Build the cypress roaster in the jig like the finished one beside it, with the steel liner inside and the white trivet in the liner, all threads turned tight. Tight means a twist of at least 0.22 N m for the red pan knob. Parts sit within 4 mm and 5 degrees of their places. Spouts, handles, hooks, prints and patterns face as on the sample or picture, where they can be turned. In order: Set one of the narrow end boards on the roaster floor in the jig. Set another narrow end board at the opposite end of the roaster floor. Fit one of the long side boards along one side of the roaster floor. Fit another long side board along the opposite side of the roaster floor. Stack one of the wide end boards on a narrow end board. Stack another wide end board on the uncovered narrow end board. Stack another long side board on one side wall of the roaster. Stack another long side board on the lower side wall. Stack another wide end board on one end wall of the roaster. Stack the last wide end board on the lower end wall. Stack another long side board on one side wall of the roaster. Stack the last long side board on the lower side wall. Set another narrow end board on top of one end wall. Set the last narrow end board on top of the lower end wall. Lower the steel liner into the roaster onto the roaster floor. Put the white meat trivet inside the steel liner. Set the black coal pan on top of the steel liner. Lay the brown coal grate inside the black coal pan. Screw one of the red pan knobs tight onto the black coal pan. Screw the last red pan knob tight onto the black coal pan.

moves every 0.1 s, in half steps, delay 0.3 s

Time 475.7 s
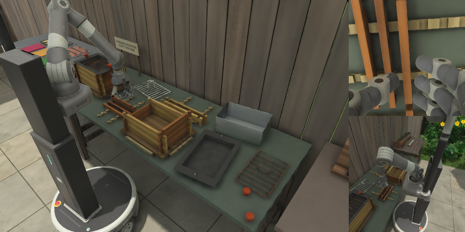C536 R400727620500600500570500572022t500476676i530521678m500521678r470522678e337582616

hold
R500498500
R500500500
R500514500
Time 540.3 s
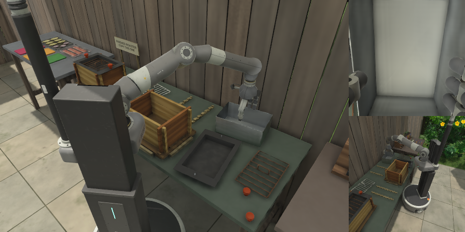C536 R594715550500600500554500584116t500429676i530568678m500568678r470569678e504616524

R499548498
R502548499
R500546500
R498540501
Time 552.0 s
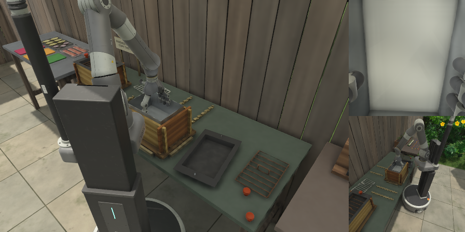C536 R464703548500600500567500574127t500425677i530574679m500575680r470575679e422554508

R500508500
R502508499
R502508499
R499508498
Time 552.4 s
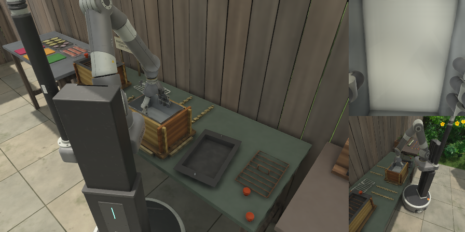C536 R464706548500600500567500574127t500425677i530574679m500575680r470575679e423555511

R500508500
R500508500
R500508500
R499508498
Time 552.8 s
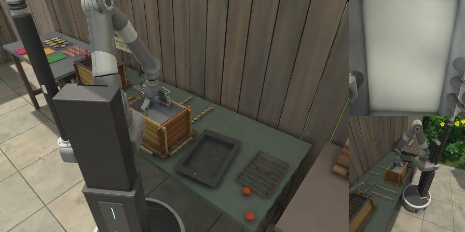C536 R464708548500600500567500574127t500425677i530574679m500575680r470575679e423556513

R499508498
R500508500
R500508500
R500508500
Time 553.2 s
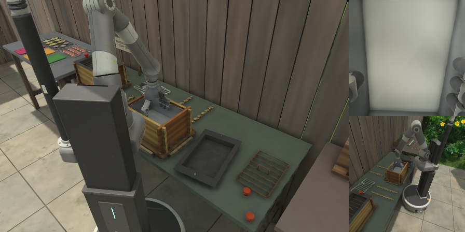C536 R464711548500600500567500574127t500425677i530574679m500575680r470575679e424557515

R500508500
R500508500
R500508500
R500508500e498508510
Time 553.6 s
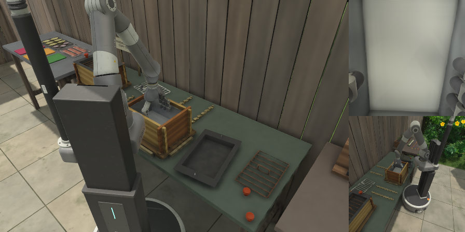C536 R464713548500600500567500574127t500425677i530574679m500575680r470575679e425558517

R500508500
R499508498
R501508497
R502508499
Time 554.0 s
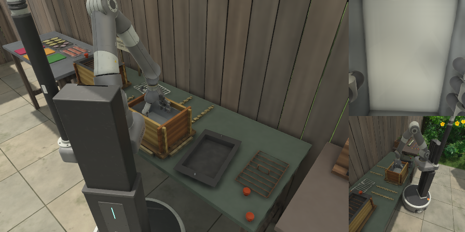C536 R464716548500600500567500574127t500425677i530574679m500575680r470575679e425560520

R501508502
R498508501
R499508498
R501508497
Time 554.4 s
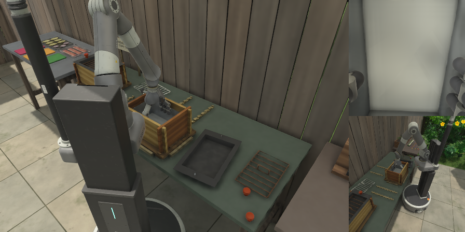C536 R464718548500600500567500574127t500425677i530574679m500575680r470575679e427561522

R500508500
R500498500t500493499i500508499m500507498r500508498
Ri500509499m500512497r500513497
Ri500510498m500516495r500515496
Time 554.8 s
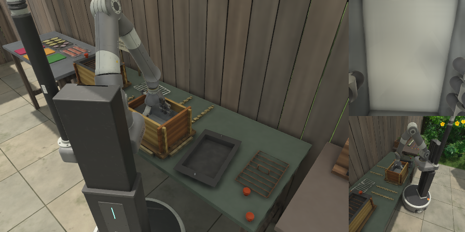C536 R464720548500600500567500574127t500425677i530574679m500575680r470575679e428562523

Rt500490498i500513496m500515495r500517494
Rt500486496i500515495m500513495
Rt500481494i500515495r500513495
hold
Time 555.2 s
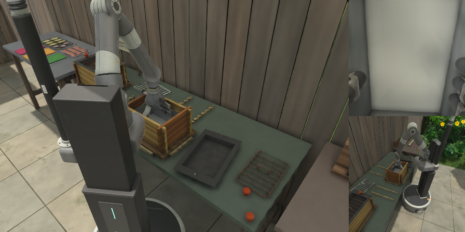C536 R464720548499600499567501574128t500429678i530580678m500581679r470581679e428562523

R500498500502500499500
R499498498500500500500t500481495i500498499m500499499r500499499
R499498498498500501500t500477492i500497499m500498499r500498499
R497498499500500500500t500474491r500499499
R496500497t500474490i500505498m500506498r500505498
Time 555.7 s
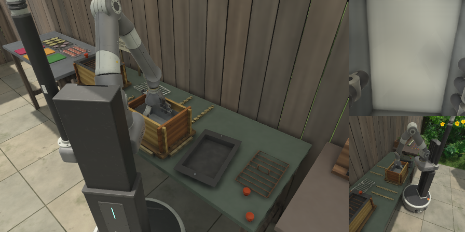C536 R464720548498600499567502574127t500431678i530581679m500581678r470581678e428563523

Rt500474490i500513497m500513497r500513497
Ri500515496m500516496r500516496
hold
Rt500496500i500501499m500502499r500502499
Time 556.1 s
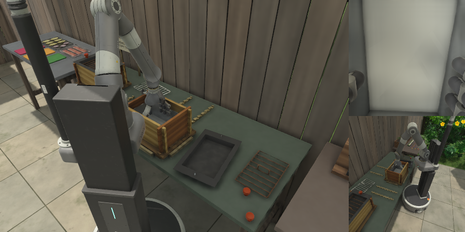C536 R464720548499600500567501574126t500424676i530573679m500573679r470573679e428562523

Rt500504500i500498499m500499499r500498499
Rt500503499i500498499m500499499
Ri500497499m500498499r500498499
Rm500497499r500497499
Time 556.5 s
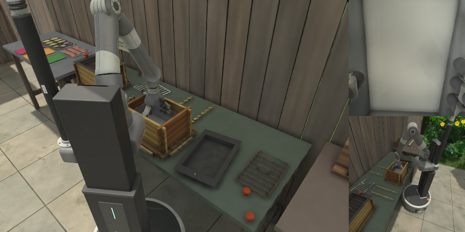C536 R463720547499600499567501574123t500427677i530573679m500574679r470573679e428562523

R500502500i500498500m500497500r500497500
Rt500505501i500496500m500497500r500497500
Rt500498500i500499500m500499500r500499500
Rt500503500i500497500m500498500r500497500
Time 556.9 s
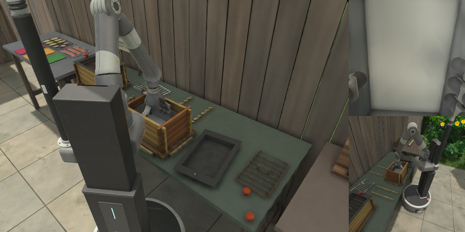C536 R463720547498600499567502574119t500428676i530570678m500571678r470570678e428562523

Rt500499500i500501500m500500499r500500499
Rm500500499r500501500
Rm500501500
hold
Rt500501499i500498500m500497500r500498500
R500486500t500510499i500490500m500488500r500489500
R500468500t500512500i500488500m500487500r500488500
R499456498i500488500m500487500r500488500
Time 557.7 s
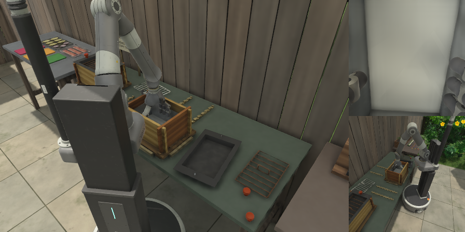C536 R463720547498600499567502574118t500429676i530569678m500570678r470570678e428562523

R499450498t500506500i500488500m500487500r500488500
R501444502t500504500i500488500m500488500r500488500
R499440503498498501500t500506500i500488500m500488500r500488500
R488432517498494501500t500508500i500488500m500488500r500488500
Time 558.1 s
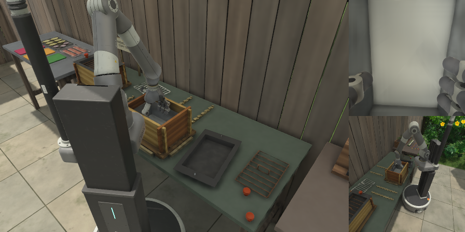C536 R463712547498600499567502574092t500439676i530556678m500555678r470557678e425557516

R474426538500490500500t500510500i500488500m500488500r500488500
R460438558500486500500t500511500i500488500m500488500r500488500
R448460575497484499500t500512500i500488500m500488500r500488500
R443482587497482499500t500512500i500488500m500488500r500488500
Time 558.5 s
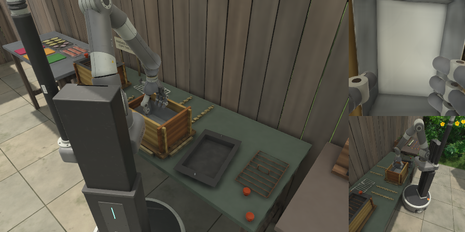C536 R462698550498600499565502576071t500446676i530541678m500540678r470542678e421551503

R441494588500484500500t500512500i500490500m500495500r500489500e462524539
R440496586501484502500t500512500i500495500m500495500r500495500
R440496586501484502500t500512500i500496500m500496500r500496500
R440496586501484502500t500512500i500498500m500497500
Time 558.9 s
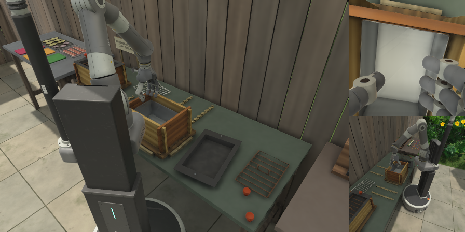C536 R449690569499600498554502584041t500461676i530525678m500525678r470525678e414554507

R442496585500484500500t500504498i500496499m500497499r500496499
R442504585502484499500t500501500i500499500m500499500r500499500
R442514585503482501500t500503499i500499500m500499500r500499500
R451536572501484502500t500511497i500496499m500496499r500496499
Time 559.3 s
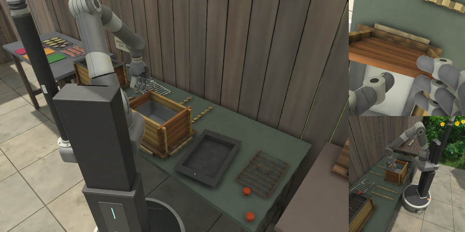C536 R436689588499600497543503590025t500473676i530521678m500521678r470521678e408561516

R465560556501488502500t500517494i500492497m500492497r500492497
R479566533503492501500t500500501i500502500m500501500r500501500
R491554513503496501500m500504502
R499532503m500505502r500505502
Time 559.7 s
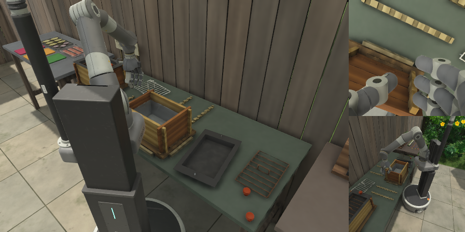C536 R425697604499600497532504595012t500482673i530517677m500517676r470517677e404571528

Ri500502501
hold
R499500498
hold
